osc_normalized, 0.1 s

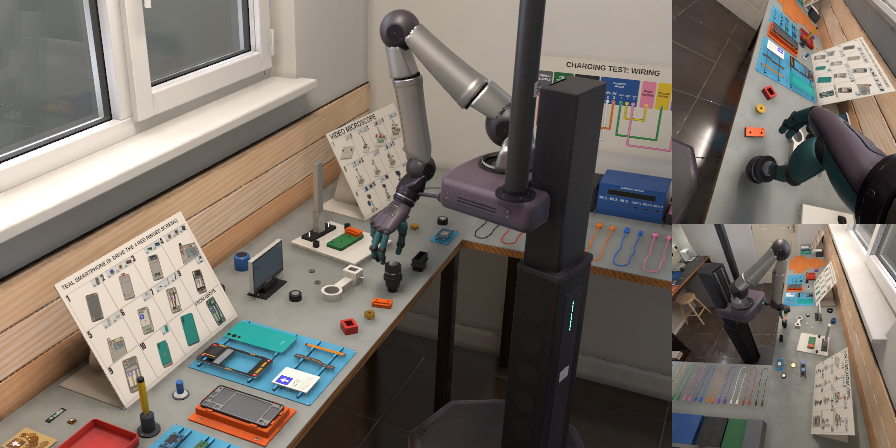R 259 207 122, 6 -1 -100, 6 100 0, 51, tips 15 14 124, 24 80 126, 7 79 126, -10 40 66, -22 39 60. Base. Camera -903 1639 1053, 62 -66 -42, -73 -68 -1

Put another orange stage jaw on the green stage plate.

[-0.027, 0.058, -0.021, -0.003, 0.014, 0.115, -0.07, 0.000, 0.000, 0.000, 0.000, 0.000, 0.000, 0.000, 0.000, 0.000, 0.000, 0.000, 0.000, 0.000, 0.000, 0.000, 0.000, 0.000, 0.000]
